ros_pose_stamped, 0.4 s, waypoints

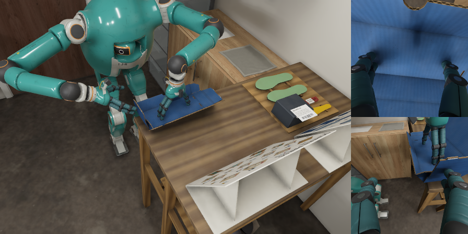R 452 -146 930, 6 88 -48, 100 -7 0, 126, tips 0 -75 145, 12 75 146, -12 74 147. L 553 34 877, 5 0 -100, -10 99 -1, 126, tips 0 75 145, 12 -74 146, -12 -74 147. Base. Camera 1222 -403 1716, -56 37 -74, 49 87 7
right_pose: {position: {x: 0.4522, y: -0.1458, z: 0.9296}, orientation: {x: -0.628, y: -0.586, z: -0.373, w: 0.350}}
right_gripper: {position: 0.1261}
right_thumb: {thumb_x: 0.0000, thumb_y: -0.0750, thumb_z: 0.1454}
right_index: {index_x: 0.0115, index_y: 0.0752, index_z: 0.1460}
right_middle: {middle_x: -0.0115, middle_y: 0.0740, middle_z: 0.1469}
left_pose: {position: {x: 0.5534, y: 0.0343, z: 0.8765}, orientation: {x: -0.052, y: 0.998, z: -0.002, w: 0.025}}
left_gripper: {position: 0.1261}
left_thumb: {thumb_x: 0.0000, thumb_y: 0.0753, thumb_z: 0.1453}
left_index: {index_x: 0.0115, index_y: -0.0739, index_z: 0.1463}
left_middle: {middle_x: -0.0115, middle_y: -0.0740, middle_z: 0.1466}
base: {forward: 0.0000, left: 0.0000, turn_left: 0.000}

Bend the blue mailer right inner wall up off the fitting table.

right_pose: {position: {x: 0.4814, y: -0.2055, z: 0.9430}, orientation: {x: -0.585, y: -0.640, z: -0.381, w: 0.322}}
right_index: {index_x: 0.0115, index_y: 0.0742, index_z: 0.1470}
right_middle: {middle_x: -0.0115, middle_y: 0.0739, middle_z: 0.1469}
left_pose: {position: {x: 0.5528, y: 0.0360, z: 0.8693}, orientation: {x: -0.051, y: 0.998, z: 0.002, w: 0.024}}
left_gripper: {position: 0.1172}
left_thumb: {thumb_x: 0.0000, thumb_y: 0.0682, thumb_z: 0.1483}
left_index: {index_x: 0.0115, index_y: -0.0631, index_z: 0.1498}
left_middle: {middle_x: -0.0115, middle_y: -0.0739, middle_z: 0.1467}
base: {forward: 0.0000, left: -0.0001, turn_left: 0.000}
